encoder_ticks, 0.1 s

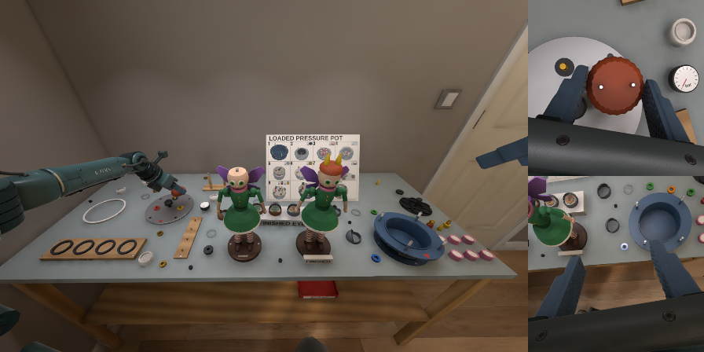R joints 136 73 -98 114 -77 83 24, 439 -296 1162, 56 20 -80, 35 -94 0, 65. L joints 87 63 -103 61 -71 46 -23, 603 499 846, 50 -13 -86, -26 -97 0, 54. Torso joints 337. Base. Camera 117 20 1286, 82 19 -54, 22 -97 0
3592,2880,930,3347,1169,2993,2318,65,3036,2761,872,2744,1238,2568,1782,54,337,0,0,2048

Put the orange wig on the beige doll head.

3592,2880,930,3347,1169,2992,2319,65,3035,2759,872,2741,1239,2569,1781,44,337,3,-34,2075
